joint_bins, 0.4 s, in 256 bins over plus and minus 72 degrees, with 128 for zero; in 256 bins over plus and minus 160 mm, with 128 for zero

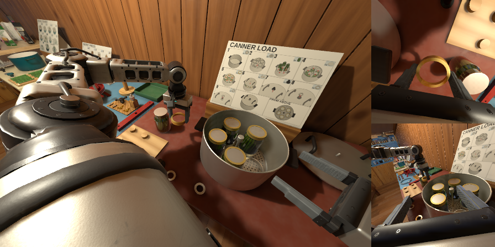R joints 49 57 -68 129 -67 19 -48, 355 -4 255, 17 97 -17, 99 -17 0, 105. L joints 63 86 -72 114 85 -82 51, 351 402 136, 1 0 -100, -40 92 0, 72. Torso joints 423. Base. Head 49 45. Camera 94 61 519, 47 53 -70, 75 -66 0

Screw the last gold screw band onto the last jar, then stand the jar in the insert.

128 128 128 128 128 128 128 244 127 132 133 127 132 125 193 144 128 128 128 128 128 128
